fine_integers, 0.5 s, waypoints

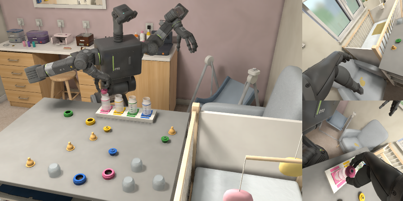R 311 -199 160, 0 0 -100, 12 99 0, 37, tips 15 20 125, 24 72 125, 7 71 125, -10 40 63, -22 40 57. L 400 288 347, 17 4 -98, -96 -20 -18, 96, tips 15 12 123, 21 -106 124, 4 -106 125, -13 -107 122, -28 -104 102. Base. Camera 1711 -570 848, -79 38 -47, 44 90 -2
31106,-19904,16020,-1925,-31351,-13,3682,1543,1964,12478,2354,7166,12546,668,7126,12543,-980,4038,6298,-2154,3999,5685,40025,28773,34659,-23305,18898,-1668,9600,1503,1197,12309,2111,-10564,12424,401,-10618,12530,-1256,-10691,12154,-2816,-10436,10223,0,0,0

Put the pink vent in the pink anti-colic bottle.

31018,-19705,15791,-1931,-31359,-70,2199,1577,2261,12453,2339,7033,12529,642,7032,12469,-985,4043,6371,-2132,4003,5677,40004,28756,34658,-23315,18905,-1667,9600,1503,1197,12309,2111,-10564,12424,401,-10618,12530,-1256,-10691,12154,-2816,-10436,10223,2,9,1
